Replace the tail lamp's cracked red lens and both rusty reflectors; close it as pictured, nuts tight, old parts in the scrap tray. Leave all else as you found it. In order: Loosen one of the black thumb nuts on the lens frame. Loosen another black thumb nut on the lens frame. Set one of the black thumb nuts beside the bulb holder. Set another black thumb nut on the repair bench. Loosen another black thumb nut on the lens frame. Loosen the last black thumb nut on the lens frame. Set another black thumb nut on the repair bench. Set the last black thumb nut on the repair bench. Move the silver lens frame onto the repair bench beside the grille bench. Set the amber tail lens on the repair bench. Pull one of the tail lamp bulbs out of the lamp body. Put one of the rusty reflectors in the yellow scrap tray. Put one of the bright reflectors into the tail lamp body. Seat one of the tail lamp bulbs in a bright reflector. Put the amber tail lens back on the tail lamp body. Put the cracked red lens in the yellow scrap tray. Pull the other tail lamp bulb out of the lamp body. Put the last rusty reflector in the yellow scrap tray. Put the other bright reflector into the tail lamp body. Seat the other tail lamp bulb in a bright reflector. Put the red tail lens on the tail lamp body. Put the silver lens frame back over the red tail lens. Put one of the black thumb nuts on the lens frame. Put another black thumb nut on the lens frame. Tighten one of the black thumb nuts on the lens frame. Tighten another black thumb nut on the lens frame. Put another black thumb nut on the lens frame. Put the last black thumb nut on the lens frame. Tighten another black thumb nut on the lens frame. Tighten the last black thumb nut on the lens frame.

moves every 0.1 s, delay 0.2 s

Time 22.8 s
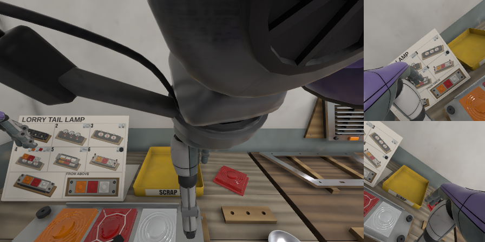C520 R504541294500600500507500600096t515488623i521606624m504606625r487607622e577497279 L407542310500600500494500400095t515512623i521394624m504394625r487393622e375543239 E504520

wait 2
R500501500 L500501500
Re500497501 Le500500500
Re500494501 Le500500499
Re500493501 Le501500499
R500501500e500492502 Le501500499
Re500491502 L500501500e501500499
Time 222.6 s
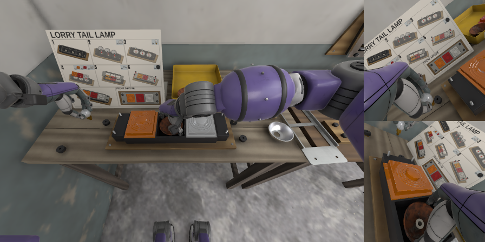C555 R490606322500600500430500572059t515497624i515598625m506544574r490540566e582545300 L423584318500600500497500400015t515467624i524437625m506437625r490457556e375533234 E500554

Rt500511501i501493501m500500498r500501499
Rt500516501i501486502m500500497r500500497
Rt501516501i501484501m500500497
Rt501517500m500500497r500500497
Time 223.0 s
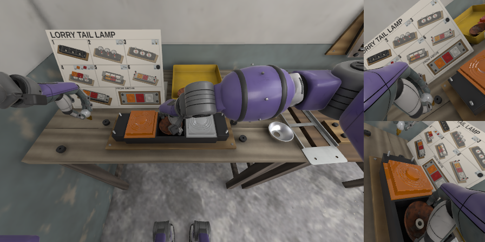C555 R490606322500600500430500572055t515500624i515595626m506544574r490540565e582545300 L423584318500600500497500400015t515467624i524437625m506437625r490457556e375533234 E500554

Rm500500497r500500497
Rm500500497
R500500500m500500497r500500497
hold
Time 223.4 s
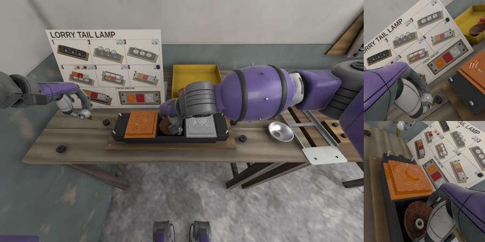C555 R490606322500600500430500572053t515501624i515594626m506544570r490540562e582545300 L423584318500600500497500400015t515467624i524437625m506437625r490457556e375533234 E500554

Ri500485501m500500497r500501497
R500499500
R500496500m500500497
R500491500r500501499
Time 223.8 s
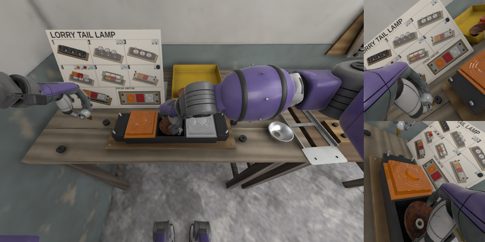C555 R490606322500600500430500572053t515501624i515594626m506544566r490541558e582545300 L423584318500600500497500400015t515467624i524437625m506437625r490457556e375533234 E500554

R500481500 Lm499514493
R500472500m500501498r500501499
R500466500
R500466500
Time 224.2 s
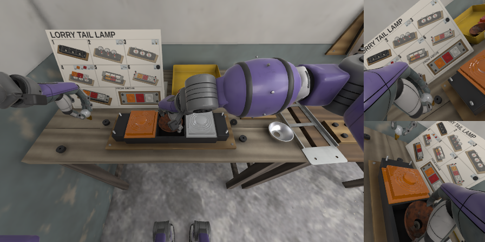C555 R490600322500600500430500572053t515501624i515594625m506544564r490542557e582543300 L423584318500600500497500400014t515467624i524437625m506437625r490457556e375533234 E500554

R500469500
R500476500
R500487500
hold
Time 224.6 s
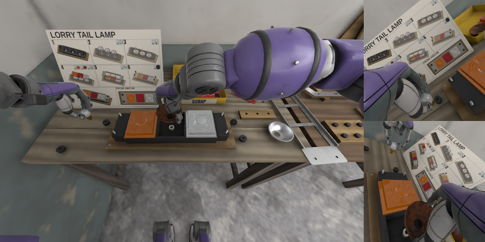C555 R490587322500600500430500572053t515501624i515594625m506545562r490542556e583535301 L423584318500600500497500400014t515467624i524437625m505437625r490457556e375533234 E500554

hold
hold
R505500513500502500500
R510500526500504500500
R514500537500506500500e506496497
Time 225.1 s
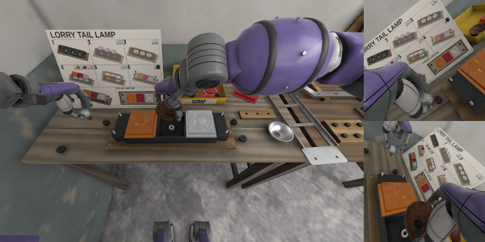C555 R490584322500600500430500572053t515501624i515594625m506545562r490542556e583533301 L423584318500600500497500400014t515467624i524437625m505437625r490457556e375533234 E500554

R516500543500507500500
R517500546500508500500
R518501547500508500500
R518499547500508500500
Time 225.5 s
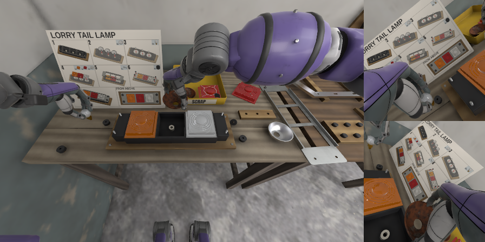C555 R495584334500600500435500576053t515501624i515594625m506545562r490542556e585532300 L423584318500600500497500400014t515467624i524437625m505437625r490457556e375533235 E500554

R518499546501508500500
R518500546501508500500
R518500546501508500500
R517500547501508500500
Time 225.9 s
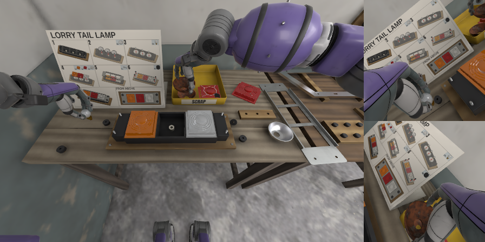C555 R504584357500600499446501584053t515501624i515594625m506545562r490542556e583532301 L423584318500600500497500400014t515467624i524437625m505437625r490457556e375533235 E500554

R518500547501508500500
R518500547501508500500
R517501545501508500500
R515508541501507500500
